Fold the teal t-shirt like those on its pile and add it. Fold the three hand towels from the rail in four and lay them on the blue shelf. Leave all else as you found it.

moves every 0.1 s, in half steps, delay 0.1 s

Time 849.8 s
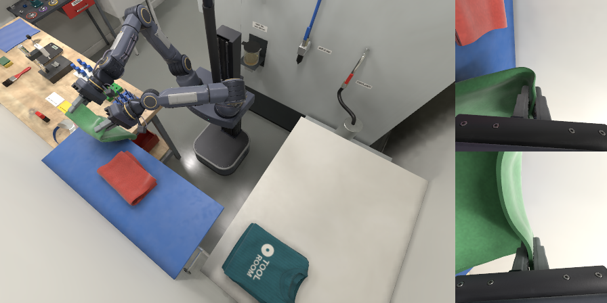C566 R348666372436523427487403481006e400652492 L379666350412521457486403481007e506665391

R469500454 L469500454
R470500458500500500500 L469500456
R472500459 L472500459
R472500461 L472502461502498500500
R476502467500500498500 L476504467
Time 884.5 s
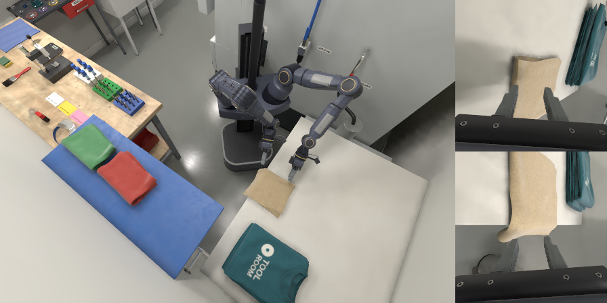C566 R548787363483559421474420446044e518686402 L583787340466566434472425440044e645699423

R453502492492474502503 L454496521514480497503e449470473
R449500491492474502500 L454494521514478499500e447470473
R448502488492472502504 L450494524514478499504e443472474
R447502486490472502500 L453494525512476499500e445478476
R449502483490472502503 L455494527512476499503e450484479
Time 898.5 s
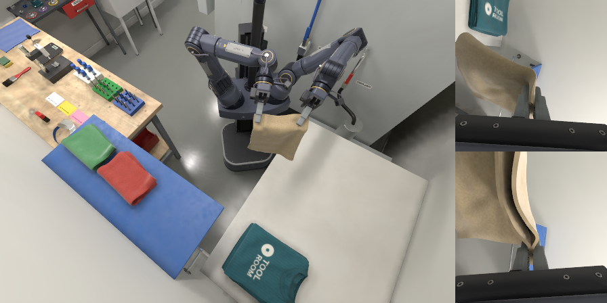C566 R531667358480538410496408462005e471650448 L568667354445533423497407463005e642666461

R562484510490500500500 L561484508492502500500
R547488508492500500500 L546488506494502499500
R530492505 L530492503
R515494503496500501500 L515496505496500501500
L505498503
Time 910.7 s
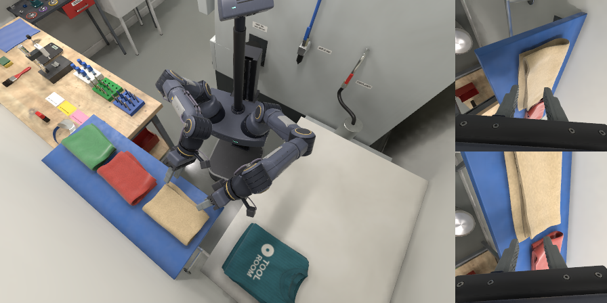C566 R449682310448571452456430444045e444662403 L479682287425563481455430444045e571683345

R527488537489496507507 L530488540492496508507
R530492540490496509500 L533494546490496509500
R533498546488496509505 L538498549488498509505
R536502549486496509500 L539502554486498509500
R537504553484496510500 L541504554484498512500
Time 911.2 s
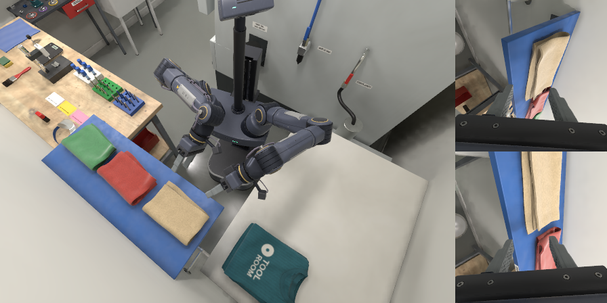C566 R457680319446562444463422449058e442657413 L487680297422556472463422450057e589680355

R536506549486498511500 L539506553484498512500
R533508544486498509500 L536506547486498509500e560504554
R524506531489498507500 L525504535491498506500
R514504524493498504503 L514502525493500504503
R505500513 L505502513497500503500
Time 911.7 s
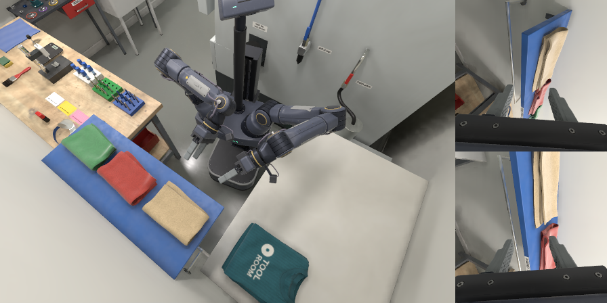C566 R465682329443550436471414459058e442653421 L496682308418545465470414458057e605680369

L501500506
hold
hold
R499500504
hold
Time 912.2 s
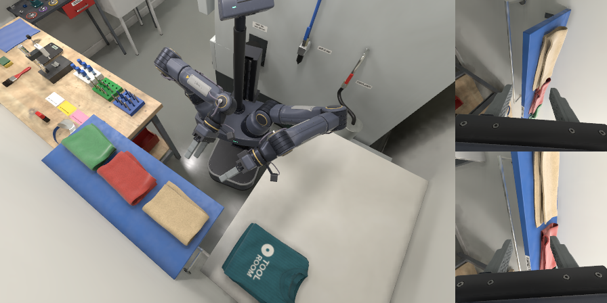C566 R466682330442550435471413459061e443653422 L497682309418544464471413459060e607681370

hold
hold
hold
hold
hold
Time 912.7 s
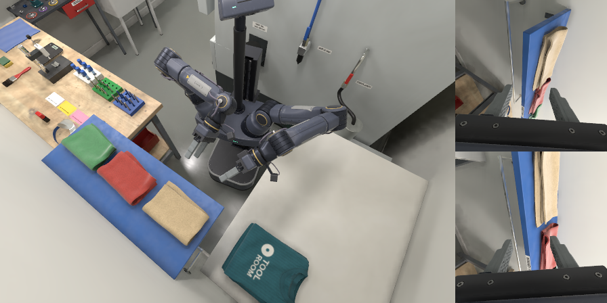C566 R466682330442550435471414459061e443653422 L497682309418544464471413459060e607681370

done
